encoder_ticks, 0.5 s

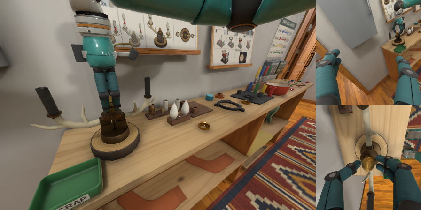R joints 86 39 -64 95 -100 94 72, 480 -61 962, 10 0 -100, -100 0 -10, 35, tips 0 -26 145, 12 26 147, -12 26 146. L joints -4 31 99 133 -58 104 -131, 169 443 1155, 88 -43 -20, -47 -78 -41, 126, tips 0 75 145, 12 -74 147, -12 -74 147. Torso joints 483. Base. Head -29 25. Camera 189 -45 1072, 79 -45 -42, -49 -87 0
3022,2497,1319,3128,912,3115,2863,35,0,-26,145,12,26,147,-12,26,146,2006,2404,3169,3557,1384,3229,555,126,0,75,145,12,-74,147,-12,-74,147,483,0,0,2048,1714,2329

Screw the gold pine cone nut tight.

3047,2506,1284,3133,931,3088,2183,35,0,-26,145,12,25,147,-12,25,146,2006,2404,3169,3557,1384,3229,556,126,0,75,145,12,-74,147,-12,-74,147,483,0,0,2048,1714,2329
